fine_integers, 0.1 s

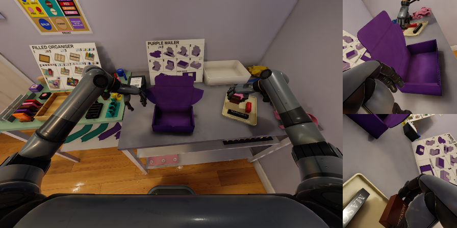R 642 -407 71, 21 -10 -97, 45 89 0, 53, tips 17 11 124, 27 80 125, 6 81 125, -16 81 121. L 514 172 150, -15 -9 -99, -55 84 0, 47, tips 17 -15 123, 26 -78 124, 6 -79 125, -15 -79 121. Base. Head 0 53. Camera 125 0 591, 61 0 -80, 0 -100 0
64229,-40658,7137,6720,28338,-758,5280,1685,1082,12353,2653,7959,12466,560,8065,12451,-1563,8095,12105,51401,17244,14950,8522,-28496,693,4664,1710,-1527,12338,2638,-7799,12446,560,-7883,12467,-1541,-7853,12125,0,0,0,2,9193

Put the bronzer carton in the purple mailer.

61379,-36643,8646,5846,28564,-608,3831,1801,3010,12142,2565,6780,12333,560,7381,12336,-1575,7925,12089,51372,17259,14967,8524,-28505,700,4666,1699,-1519,12340,2615,-7752,12448,560,-7881,12471,-1533,-7856,12122,-4,0,5,1,9193
